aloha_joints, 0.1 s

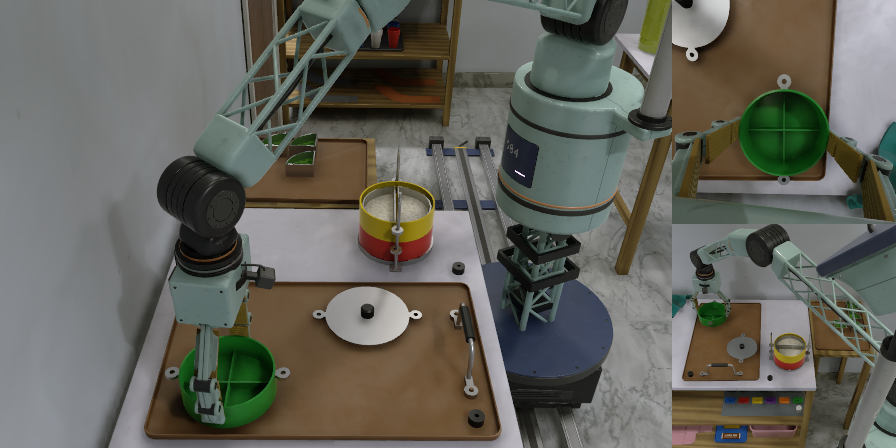R joints -24 65 58 0 57 -126, 967 413 44, -1 0 -100, 51 86 0, 148. Torso joints 149. Base. Camera 1088 1148 867, -31 -75 -59, -92 38 0
[-0.414, 1.143, 1.016, 0.001, 0.987, -2.193, 0.84, 0.149, 0.000, 0.000, 0.000]

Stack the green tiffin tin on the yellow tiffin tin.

[-0.414, 1.136, 1.021, 0.001, 0.989, -2.193, 0.79, 0.149, 0.000, 0.000, 0.000]
